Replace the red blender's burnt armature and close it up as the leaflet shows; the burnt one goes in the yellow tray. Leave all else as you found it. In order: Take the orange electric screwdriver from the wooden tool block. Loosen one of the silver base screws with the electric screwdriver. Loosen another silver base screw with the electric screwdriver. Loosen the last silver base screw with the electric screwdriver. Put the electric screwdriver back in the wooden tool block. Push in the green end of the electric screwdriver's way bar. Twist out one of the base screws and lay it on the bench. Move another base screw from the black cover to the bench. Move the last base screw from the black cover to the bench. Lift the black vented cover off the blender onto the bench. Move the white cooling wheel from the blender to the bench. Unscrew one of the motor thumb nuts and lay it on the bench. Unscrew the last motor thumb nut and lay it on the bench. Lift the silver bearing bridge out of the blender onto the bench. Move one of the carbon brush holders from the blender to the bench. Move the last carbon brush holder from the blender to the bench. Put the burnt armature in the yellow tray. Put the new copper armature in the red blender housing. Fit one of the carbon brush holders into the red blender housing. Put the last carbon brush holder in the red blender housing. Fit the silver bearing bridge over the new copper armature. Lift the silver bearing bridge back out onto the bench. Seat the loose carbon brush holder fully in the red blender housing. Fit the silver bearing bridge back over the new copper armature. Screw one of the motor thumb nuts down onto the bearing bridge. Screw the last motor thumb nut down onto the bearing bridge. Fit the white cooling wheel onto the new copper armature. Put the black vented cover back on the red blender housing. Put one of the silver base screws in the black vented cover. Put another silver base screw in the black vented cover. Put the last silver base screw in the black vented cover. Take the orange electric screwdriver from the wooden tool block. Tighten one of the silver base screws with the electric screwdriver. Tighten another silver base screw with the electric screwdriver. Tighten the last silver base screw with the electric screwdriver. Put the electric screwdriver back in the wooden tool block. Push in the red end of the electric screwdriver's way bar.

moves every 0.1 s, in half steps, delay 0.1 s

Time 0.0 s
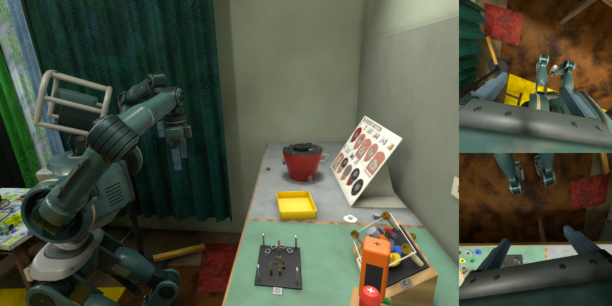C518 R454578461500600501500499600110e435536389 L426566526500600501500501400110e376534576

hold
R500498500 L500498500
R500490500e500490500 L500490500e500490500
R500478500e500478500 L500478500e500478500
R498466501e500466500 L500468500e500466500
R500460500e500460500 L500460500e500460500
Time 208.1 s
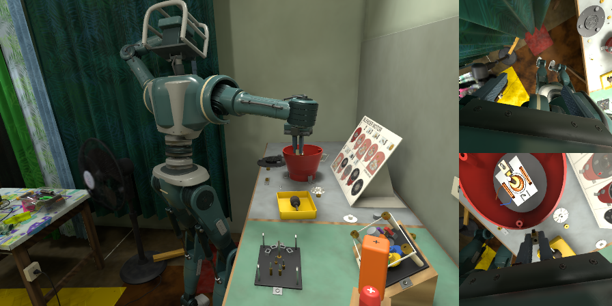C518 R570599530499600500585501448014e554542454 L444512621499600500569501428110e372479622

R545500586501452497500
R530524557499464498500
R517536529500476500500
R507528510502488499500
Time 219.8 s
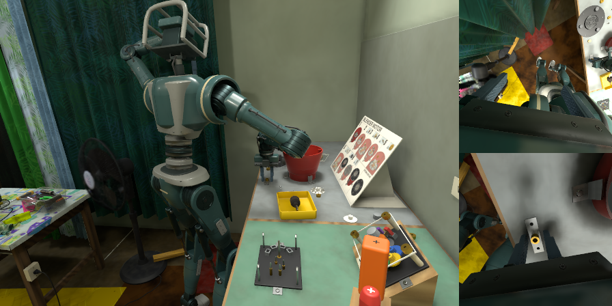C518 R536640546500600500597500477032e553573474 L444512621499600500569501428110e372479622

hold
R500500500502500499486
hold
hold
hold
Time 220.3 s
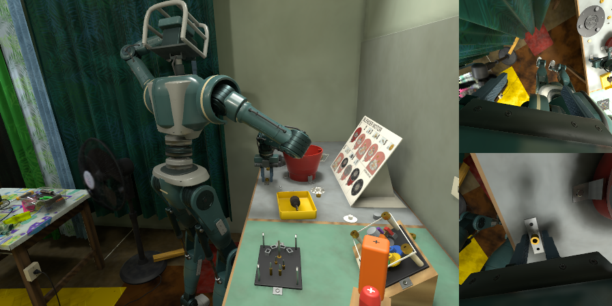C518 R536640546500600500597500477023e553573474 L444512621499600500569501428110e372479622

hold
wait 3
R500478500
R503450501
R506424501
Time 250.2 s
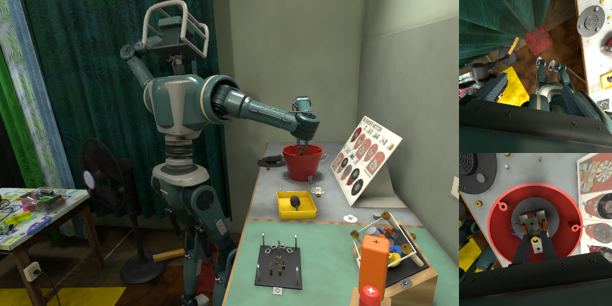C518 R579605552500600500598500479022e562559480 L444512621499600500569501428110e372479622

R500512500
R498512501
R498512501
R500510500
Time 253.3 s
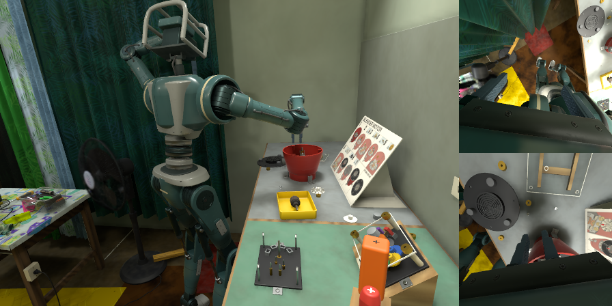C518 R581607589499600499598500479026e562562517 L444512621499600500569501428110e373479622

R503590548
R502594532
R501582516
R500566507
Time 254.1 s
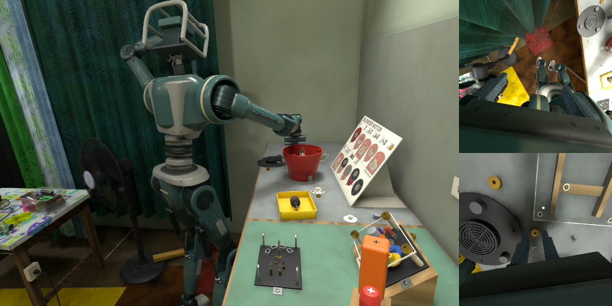C518 R582633601500600500598500479026e554568532 L444512621499600500569501428110e372479622

R500514500
R500528500
R500532500
R500522500
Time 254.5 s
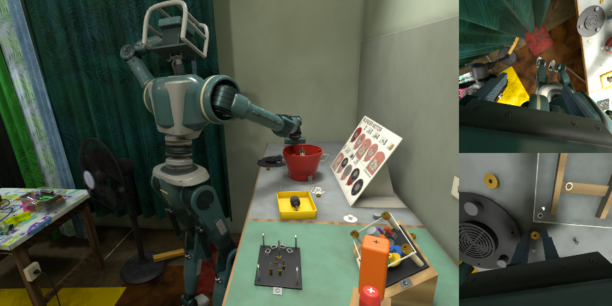C518 R582637601500600500598500479026e553569533 L444512621499600500569501428110e372479622

R499512498
hold
hold
R501498502501500502487
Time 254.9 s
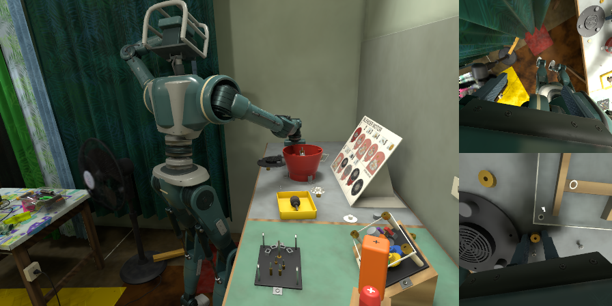C518 R582639601500600500598500479026e552570533 L444512621499600500569501428110e372479622

hold
hold
hold
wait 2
R499474498
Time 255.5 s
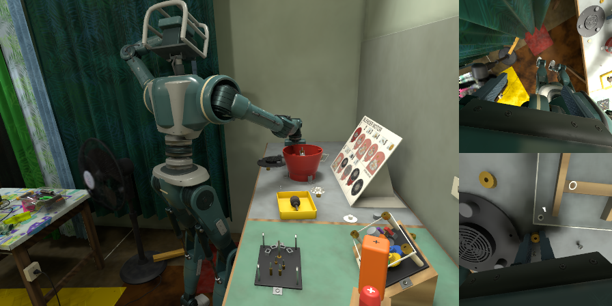C518 R582639601499600500598501479017e552570533 L444512621499600500569501428110e372479622

R499446496
R502416489
R500402481e527478468
R500396467
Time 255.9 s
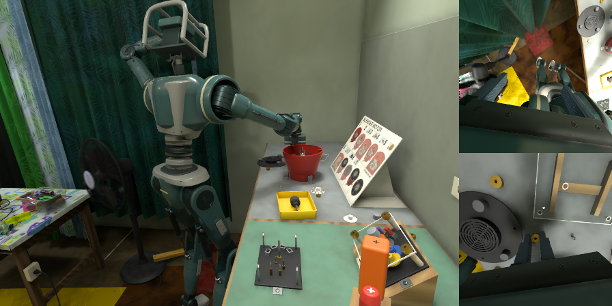C518 R582629600500600500598501479017e555567530 L444512621499600500569501428110e372479622

R499404451
R500416431
R500428416
R499446405
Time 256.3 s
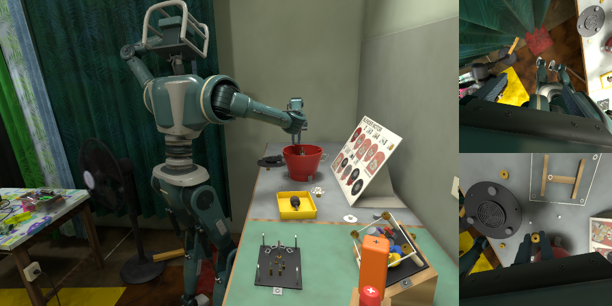C518 R582609590500600501598500479017e562563518 L444512621499600500569501428110e372479622

R499462397497500499500
R498478391
R498492398
R498516425
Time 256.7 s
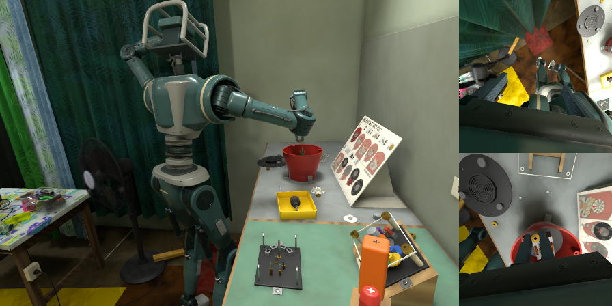C518 R581600570501600500598499479017e565560498 L444512621499600500569501428110e372479622

R500534460
R499528484
hold
R500502500
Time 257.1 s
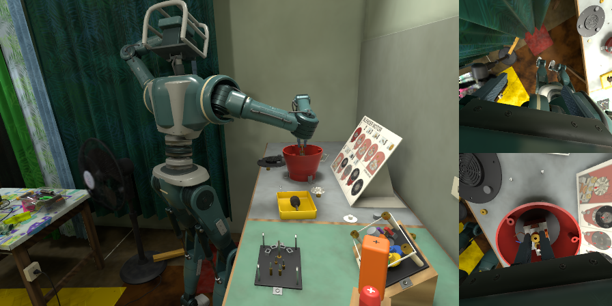C518 R581604559500600500598500479017e564560487 L444512621499600500569501428110e372479622

hold
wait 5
R501504502
R501508502
R500510500
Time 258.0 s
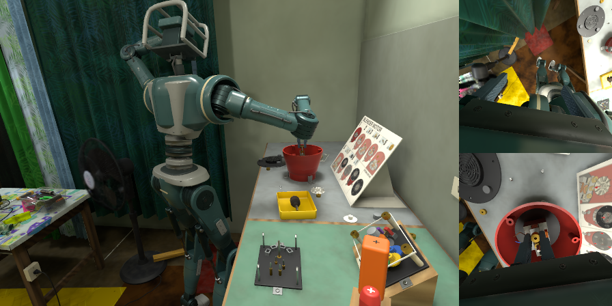C518 R581604559500600500598500479017e564560487 L444512621499600500569501428110e372479622

R500510500
R500512500
R500512500
R500512500
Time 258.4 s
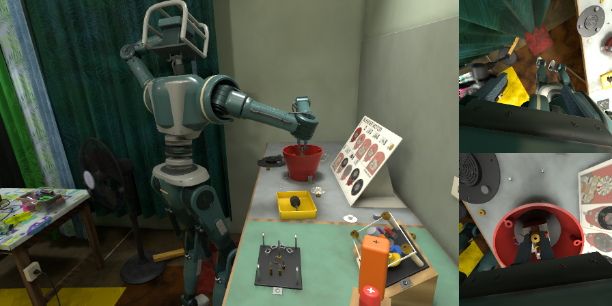C518 R581607559500600500598500479017e563561487 L444512621499600500569501428110e372479622

R500500500
hold
hold
hold
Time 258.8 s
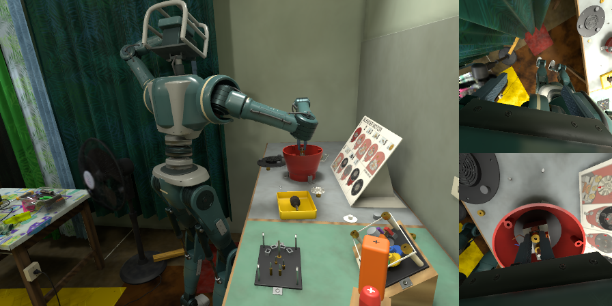C518 R581607559500600500598500479016e563561487 L444512621499600500569501428110e372479622

hold
hold
R500500500500500500510
R500500500500498500505
hold
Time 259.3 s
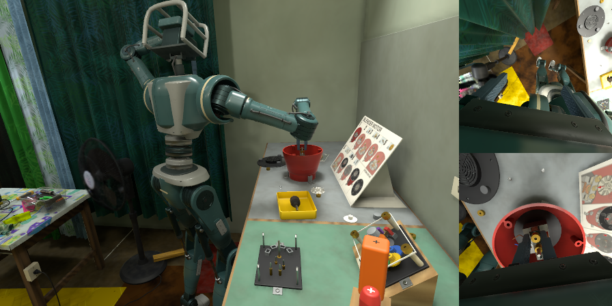C518 R581607559500600500598500479026e563561487 L444512621499600500569501428110e372479622

R498500508
R496500519
R492500503
R490500471
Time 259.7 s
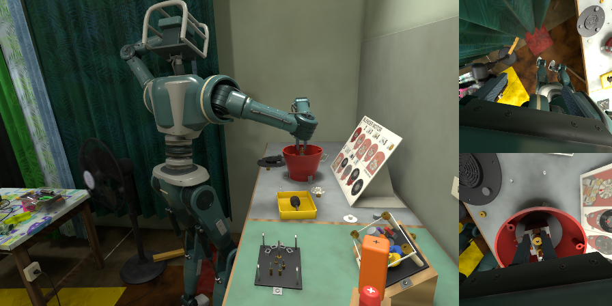C518 R581607561500600499598500479022e563562489 L444512621499600500569501428110e373479622

R494500461501500502500
R505500475
R515500509
R518500538
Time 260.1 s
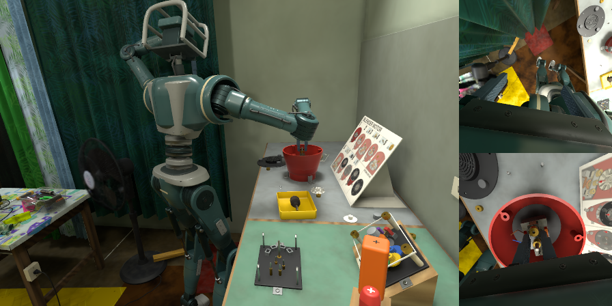C518 R581607557499600500598501480022e563561484 L444512621500600500569501428110e372479622

R506498542
R494498523
R485500491
R484500461
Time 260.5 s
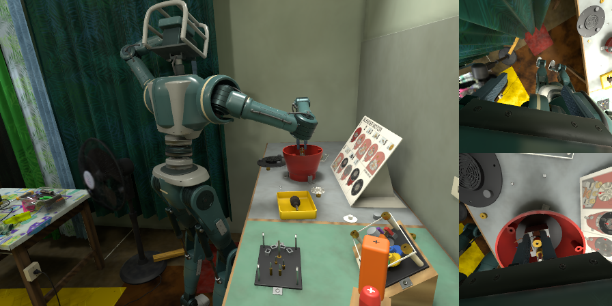C518 R581607562500600500598500480021e563562490 L444512621499600500569501428110e372479622

R494500458
R505500475
R515500509
R516500539
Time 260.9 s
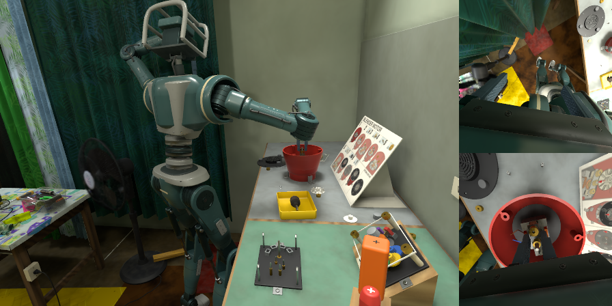C518 R581607556500600500598500480021e563561483 L444512621500600500569501428110e373479622

R507500543
R495500525
R486500490
R484500461
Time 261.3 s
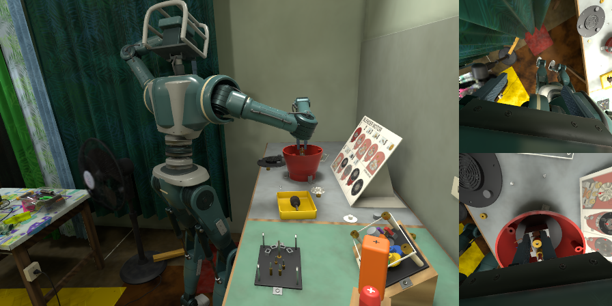C518 R581607562500600500598500480021e563562490 L444512621499600500569501428110e372479622

R493500457
R506500477
R517500511
R516500539
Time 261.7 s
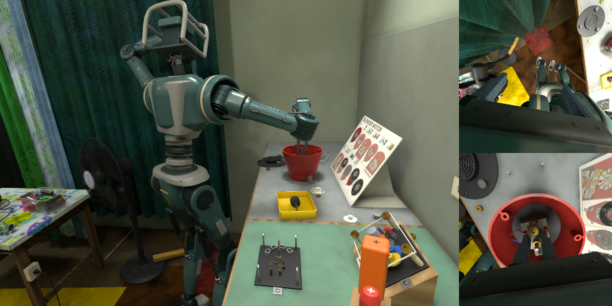C518 R581607556500600500598500480022e563561483 L444512621499600500569501428110e373479622

R506500542
R494500523
R485500491
R484500461
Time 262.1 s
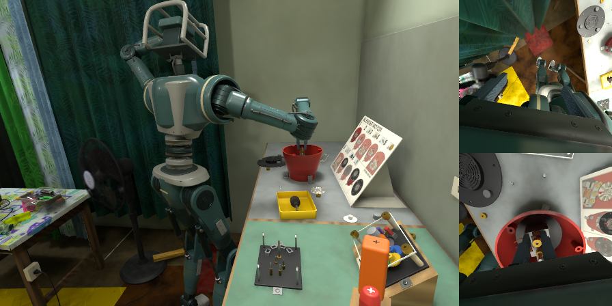C518 R581607562500600500598500480021e563562490 L444512621499600500569501428110e372479622

R494500458
R506500477
R515500509
R516500539
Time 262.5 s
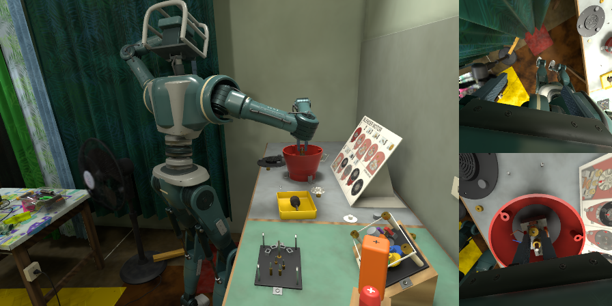C518 R581607556500600500598500480022e563561483 L444512621499600500569501428110e373479622

R507500543
R495500525
R483500489
R482500459
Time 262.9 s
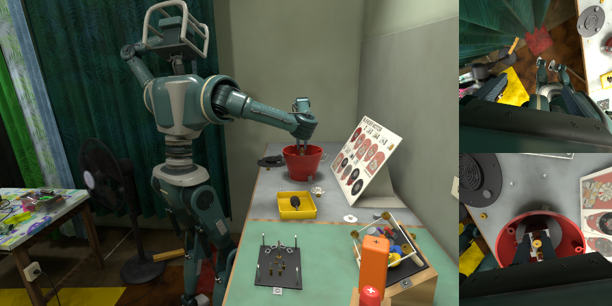C518 R581607562500600500598500480021e563562490 L444512621499600500569501428110e372479622

R493498457
R506500477
R517500511
R516500539
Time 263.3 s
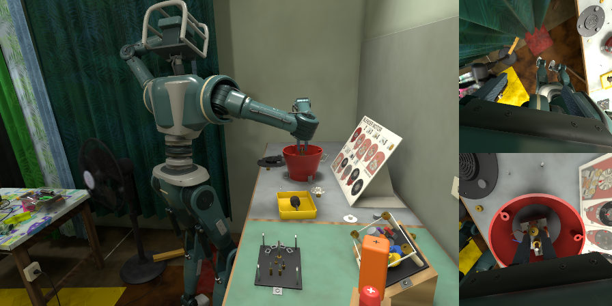C518 R581607557499600500598501480022e563561484 L444512621500600500569501428110e372479622

R507500543
R494500523
R483500489
R484500461
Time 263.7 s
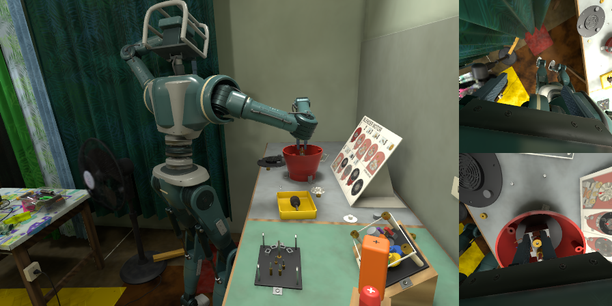C518 R581607562500600500598500480022e563562490 L444512621499600500569501428110e372479622

R491500468
R503500498
R507500514
hold
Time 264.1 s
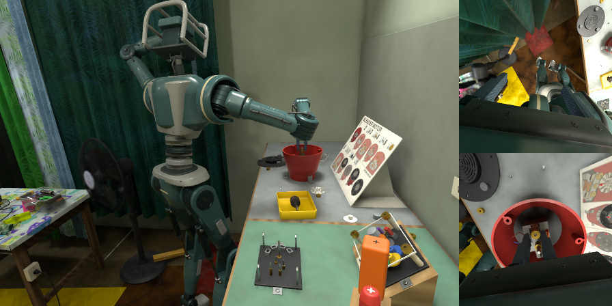C518 R580607558500600500598500479021e563561485 L444512621499600500569501428110e373479622

hold
hold
R499500513
R497500521
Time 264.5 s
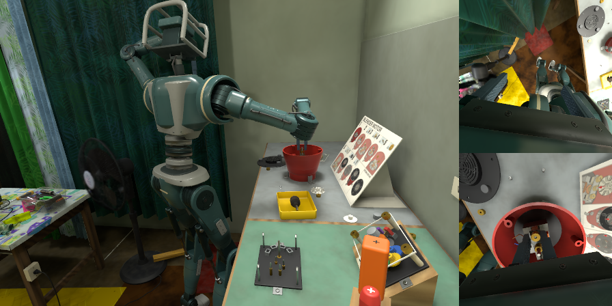C518 R581607559500600500598500479021e563561486 L444512621499600500569501428110e372479622

R491500497
R490500466
R497500463
R511500483
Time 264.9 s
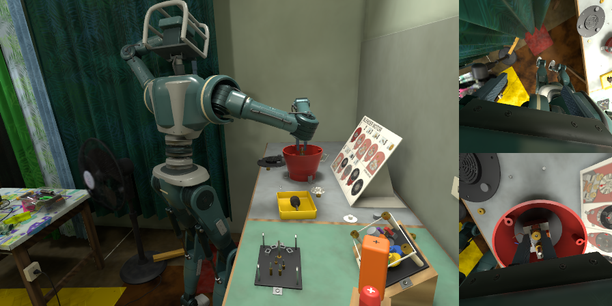C518 R580607557500600500598500479022e563561485 L444512621499600500569501428110e373479622

R517498518
R514500543
R504500538
R491500515
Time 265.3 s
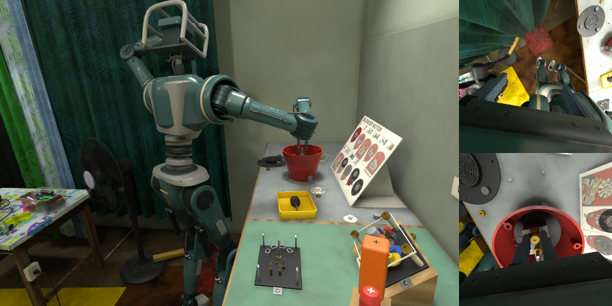C518 R582607562499600500598501480021e563562490 L444512621499600500569501428110e372479622

R484500479
R486498457
R496500462
R510500486
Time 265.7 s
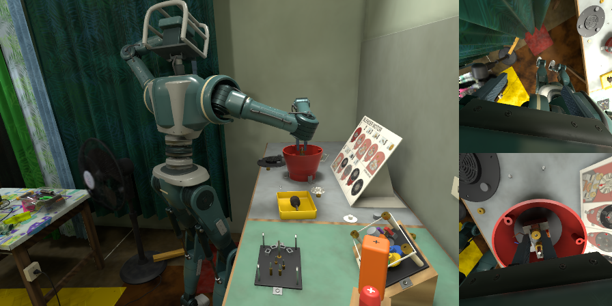C518 R580607557500600500598500479021e563561485 L444512621499600500569501428110e373479622

R518500519
R514500543
R504500538
R491500515
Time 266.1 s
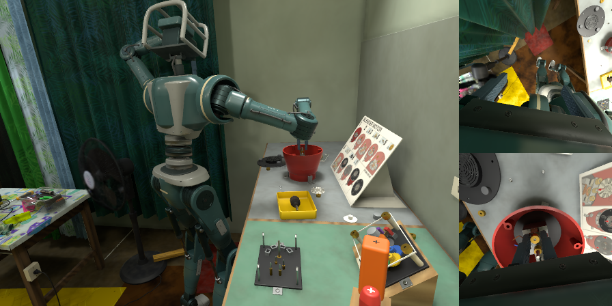C518 R582607562499600500598501480021e563562490 L444512621499600500569501428110e372479622

R482500481
R486498457
R498498461
R511498483
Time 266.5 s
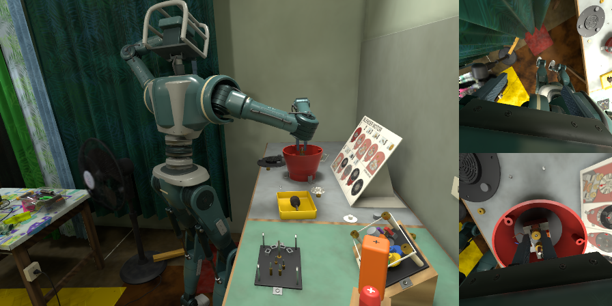C518 R580607557500600500598500479022e563561485 L444512621499600500569501428110e373479622

R516500521
R513502544
R504500538
R492500517
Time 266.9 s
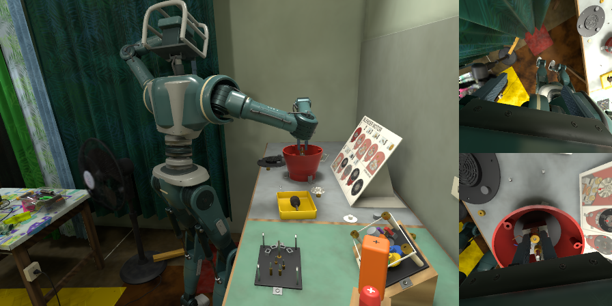C518 R582607561499600500598501480021e563561488 L444512621500600500569501428110e372479622

R483500482
R486500457
R496500457
R508500480
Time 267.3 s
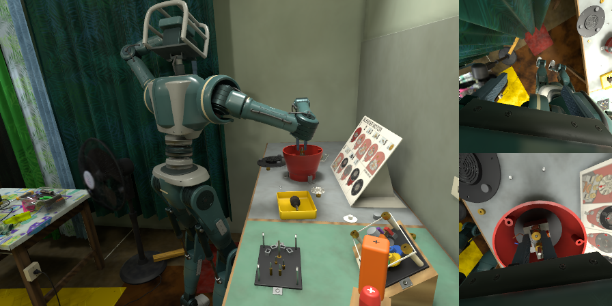C518 R580607557500600500598500480022e563561485 L444512621499600500569501428110e373479622

R518500519
R514502543
R507500529
R496500498501494497500
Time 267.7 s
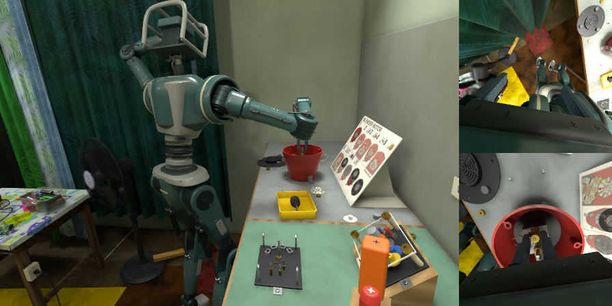C518 R582607561499600500598501480022e563561488 L443512621500600500569501428110e372479622

R493500486501454497500
R497500492500416500487
R500500500500432500500
hold
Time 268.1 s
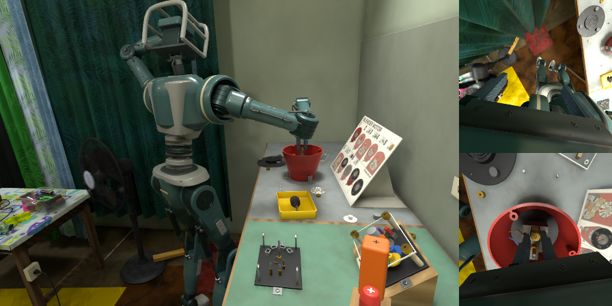C518 R581607559500600500598500517018e564560486 L444512621499600500569501428110e373479622

hold
hold
hold
R500500500500524500500
R500500500500546500500
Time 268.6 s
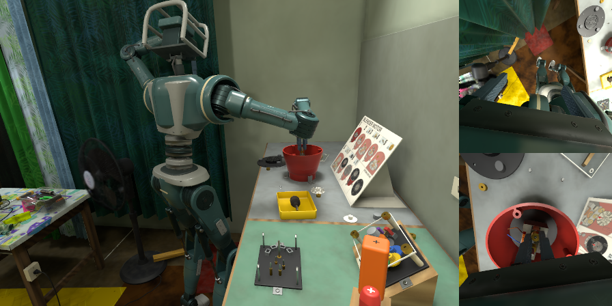C518 R581607559500600500597500522016e564560486 L444512621499600500569501428110e372479622

R500500500500558500500
R500500500500556500500
R500500500500500500500
hold
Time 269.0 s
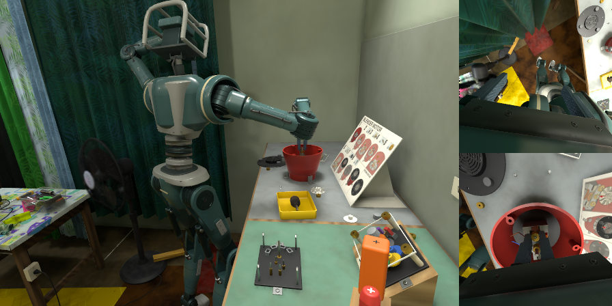C518 R581607559500600500599500487016e563561486 L444512621499600500569501428110e372479622

hold
hold
hold
R500500500500502500500
R500500500500522500500
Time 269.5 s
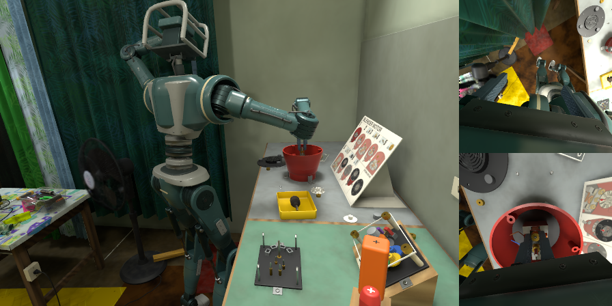C518 R581607559500600500600500497016e563560486 L444512621499600500569501428110e372479622

R500500500500546500500
R500500500500558500500
R500500500500556500500
R500500500500536500500
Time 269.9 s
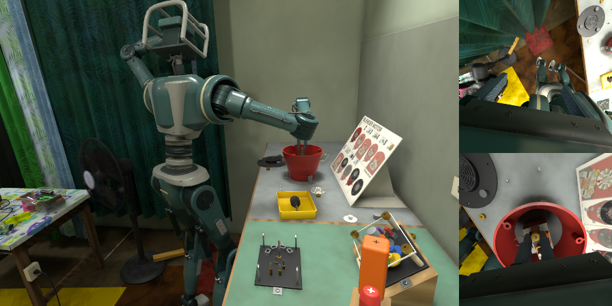C518 R581607559500600500594500467017e563561487 L444512621499600500569501428110e372479622

hold
hold
R500500500500502500510
R500500500500502500507
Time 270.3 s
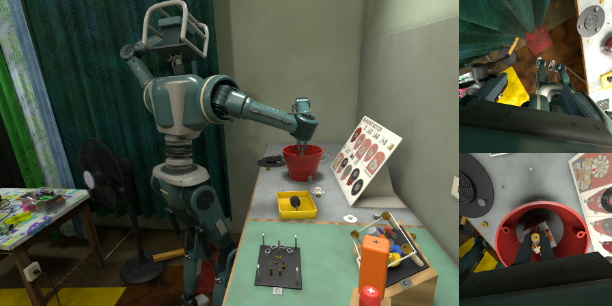C518 R581607559500600500590500457022e563562487 L444512621499600500569501428110e372479622

hold
hold
hold
hold
R499484498
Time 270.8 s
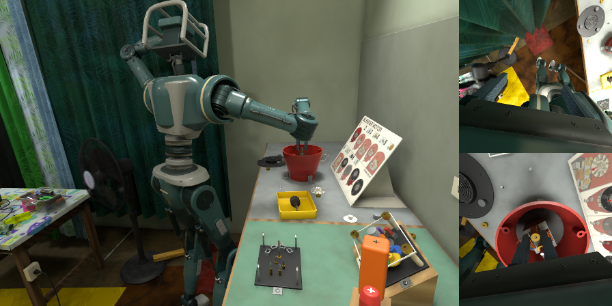C518 R581607559500600500590500456024e563562487 L444512621499600500569501428110e372479622

R500468493500498500500
R503458472500496500500
R502460446500494500503
R504474418500492500500
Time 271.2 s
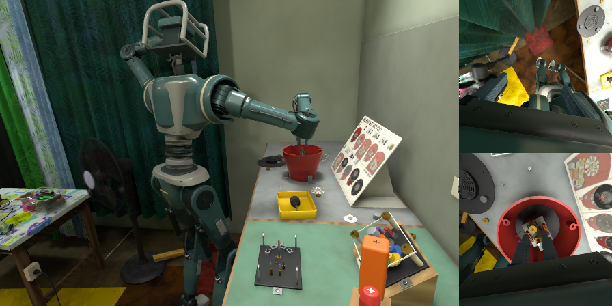C518 R581601555500600500591500458024e563559485 L444512621499600500569501428110e372479622

R503492402500492500500
R502508398498492501500
R504516397498490501500
R503522400500490500500
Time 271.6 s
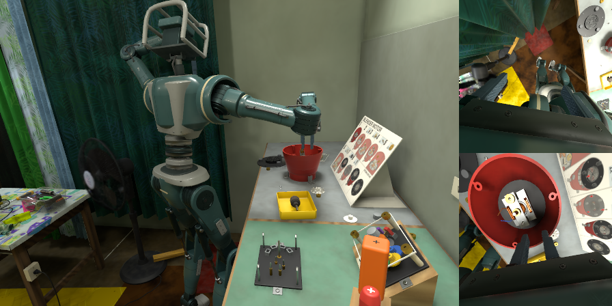C518 R581599535500600500593500463027e559551466 L444512621499600500569501428110e373479622

R503528400500492500500
R502538405501492502500
R503548407499492503500
R504562418500492500500
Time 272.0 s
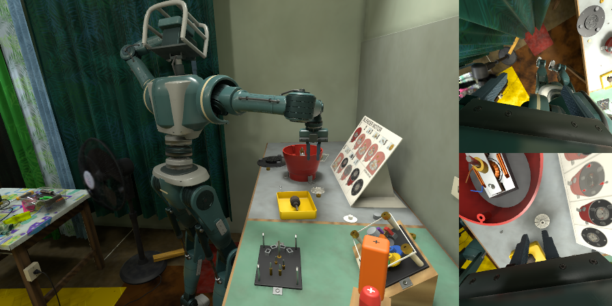C518 R582606514500600500595500470027e551537450 L444512621499600500569501428110e372479622

R503574431500492500500
R501586447500492500500
R502588463500492500500
R500578478500494500500
